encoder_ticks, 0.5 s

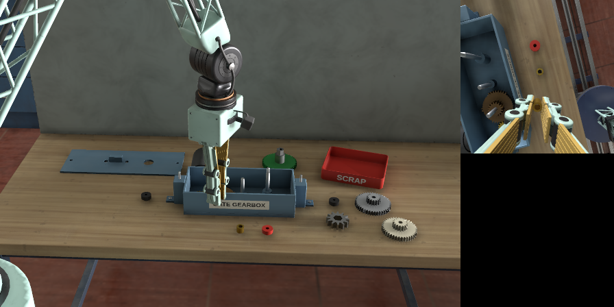R joints 47 32 125 1 23 -115, 448 -443 96, 1 0 -100, -92 39 -1, 16. Torso joints 150. Base. Camera -731 -521 884, 87 3 -50, 4 -100 1
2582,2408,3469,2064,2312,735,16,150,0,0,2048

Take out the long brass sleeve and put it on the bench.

2594,2466,3500,2040,2228,746,12,150,0,0,2048
